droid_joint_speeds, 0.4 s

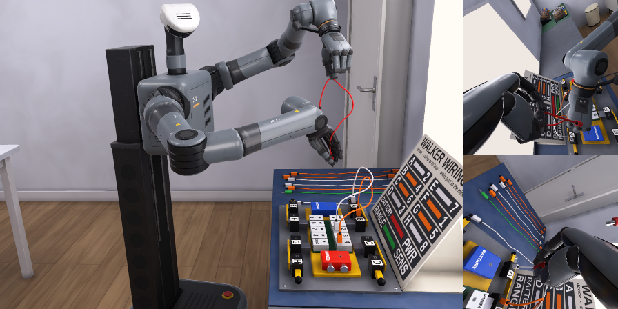R joints 48 67 -43 106 -89 49 127, 558 -89 203, 48 1 -88, 9 99 6, 1, tips 15 38 123, 24 57 126, 6 55 124, -13 49 121. L joints 99 48 -56 94 100 -75 15, 559 -51 439, 0 -1 -100, -53 85 0, 0, tips 17 -39 108, 24 -50 109, 6 -45 63, -14 -42 56. Torso joints 557. Base. Camera 610 -1358 623, -26 92 -30, 97 26 -5

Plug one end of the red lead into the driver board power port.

[-0.62, 0.11, 0.36, -0.17, 0.76, -0.21, -0.54, 1.00, -0.007, 0.008, -0.005, 0.000, 0.000, 0.000, 0.000, -0.003, 0.000, -0.001, -0.002, 0.000, -0.15, -0.16, -0.17, -0.08, -0.19, 0.23, -0.04, 1.00, 0.000, 0.000, 0.000, 0.000, 0.000, 0.000, 0.000, 0.000, 0.000, 0.000, 0.000, 0.000, 0.001, 0.000, 0.000, 0.000]
